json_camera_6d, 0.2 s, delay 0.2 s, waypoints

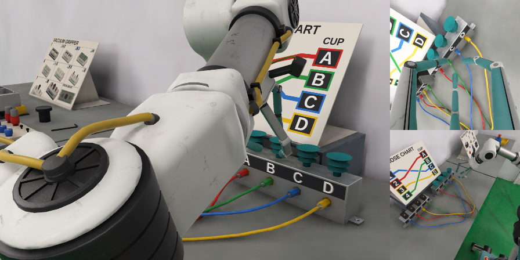R 142 24 748, 39 57 72, -46 80 -39, 40, tips 0 -26 199, 23 13 200, -23 13 200. Base. Camera 1230, 1 -96 -29
{"arm": {"position": [0.142, 0.024, 0.748], "rotation": [0.798, 0.182, -0.574, -0.460, 0.799, -0.387], "gripper": 0.040, "thumb": [0.000, -0.026, 0.199], "index": [0.023, 0.013, 0.200], "middle": [-0.023, 0.013, 0.200]}, "base": [0.000, 0.000, 0.000]}

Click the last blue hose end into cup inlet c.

{"done": true}
